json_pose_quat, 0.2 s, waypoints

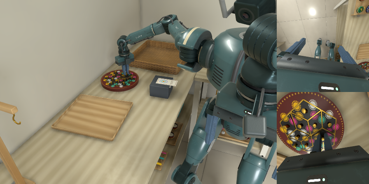R -26 -717 53, -1 0 -100, -97 25 1, 11. L 516 152 426, 0 0 -100, 0 -100 0, 110. Base. Camera 832 207 749, -60 -57 -56, -67 74 -4
{"right": {"position": [-0.026, -0.717, 0.053], "rotation": [0.004, 0.614, -0.790, -0.001], "gripper": 0.011}, "left": {"position": [0.516, 0.152, 0.426], "rotation": [0.000, -1.000, 0.000, 0.000], "gripper": 0.110}, "base": [0.000, 0.000, 0.000]}

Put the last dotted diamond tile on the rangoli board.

{"right": {"position": [-0.025, -0.718, 0.050], "rotation": [0.003, 0.614, -0.790, 0.000], "gripper": 0.000}}
